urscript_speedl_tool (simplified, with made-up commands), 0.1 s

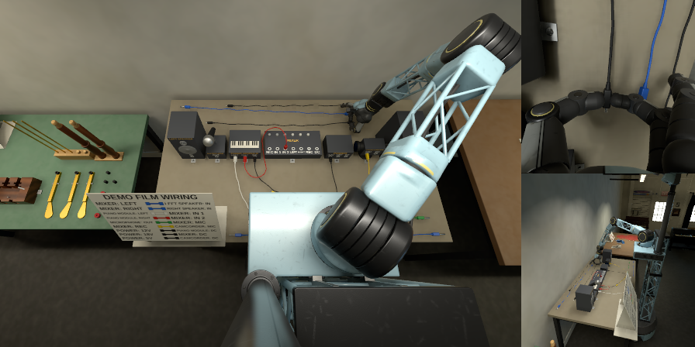R 482 1078 714, -17 97 15, -3 -16 99, 6, tips 0 -17 157, 30 100 174, 0 12 160, -30 107 171. Base. Head 0 69. Camera 1114, 0 93 36, 100 0 0

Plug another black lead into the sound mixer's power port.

speedl(in_tool([-0.085, -0.020, 0.049, -0.07, 0.00, 0.04]), a=5)
rq_move(255)
set_thumb([0.000, 0.009, -0.002])
set_index([0.000, -0.011, 0.002])
set_middle([0.000, 0.000, 0.000])
set_ring([0.000, 0.008, -0.011])
set_base([0.000, 0.000, 0.00])
set_head([0.00, 0.00])
